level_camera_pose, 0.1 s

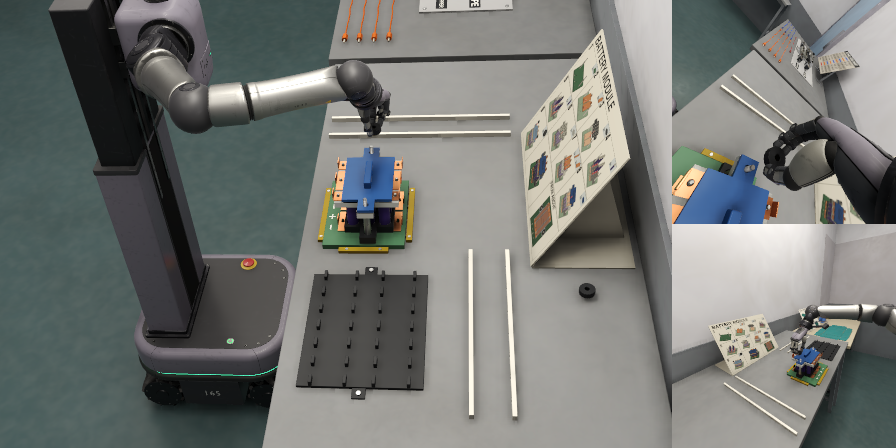R -28 1101 1510, 0 100 0, 40 0 92, 22, tips 13 21 104, 20 55 105, 5 56 105, -8 36 47. Base. Camera 1263, -6 67 74, 100 9 0
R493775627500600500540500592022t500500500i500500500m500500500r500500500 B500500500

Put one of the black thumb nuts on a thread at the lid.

R492775626500600500521500598007t500512497i498493498m501494498r500499501
